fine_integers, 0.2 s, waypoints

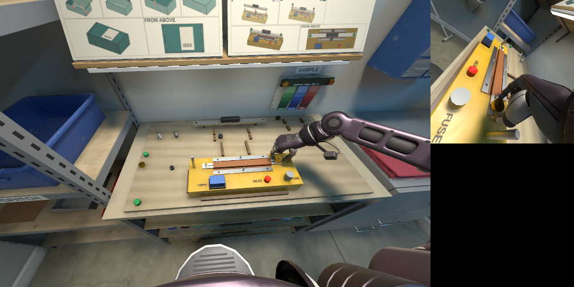R 422 -264 106, 0 0 -100, 33 94 0, 17, tips 12 19 104, 14 59 106, 6 38 58, -9 35 52, -18 34 47. Base. Camera 129 -9 542, 66 -4 -75, -7 -100 0
42239,-26402,10639,-5338,-30956,-4,1701,1187,1870,10425,1420,5892,10566,574,3771,5812,-860,3493,5200,-1774,3353,4741,0,0,0

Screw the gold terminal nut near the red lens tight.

42231,-26400,10643,-5341,-30954,-4,940,-241,2486,10426,2753,5279,10566,573,3769,5735,-869,3494,5150,-1735,3357,4758,1,0,0
